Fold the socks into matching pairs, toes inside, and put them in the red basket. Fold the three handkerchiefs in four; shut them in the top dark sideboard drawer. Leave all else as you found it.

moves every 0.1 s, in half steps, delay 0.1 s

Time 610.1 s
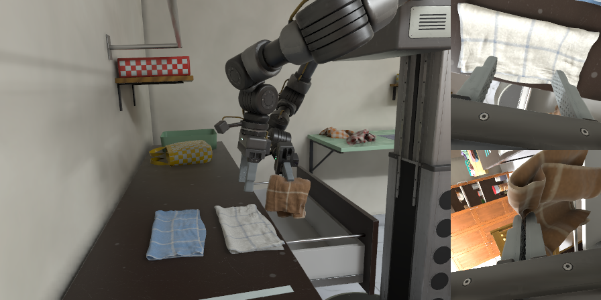C512 R549579472504541409494591541003e571525587 L511567437483599498487500599070e547482386

R502500500
hold
hold
hold
hold
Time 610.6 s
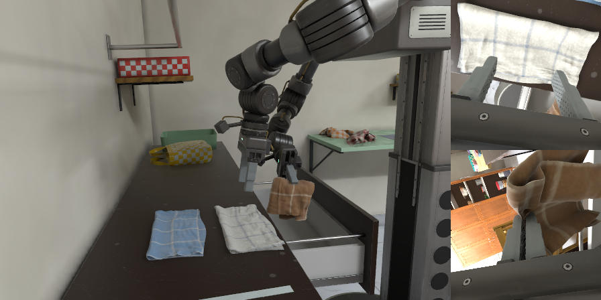C512 R550579471505540409494591540003e571525587 L511567437483599498487500599070e547482386

hold
hold
hold
R500510500e500510500 L500510500e500510500
R500526500e500526500 L500526500e500526500
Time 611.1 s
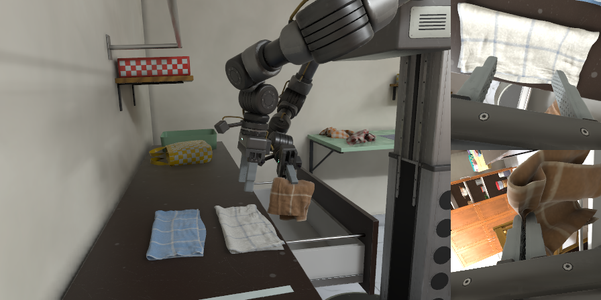C512 R549579471505540409494591540003e571525587 L511567437483599498487500599070e547483386

R500544500e502542498 L500544500e500542500
R500554500e502548496 L500554500e502550502
R500556500e502548496 L500556500e502552502
R500548500e500546498 L500548500e502548500
R502540500e500544502 L500540500e498542500
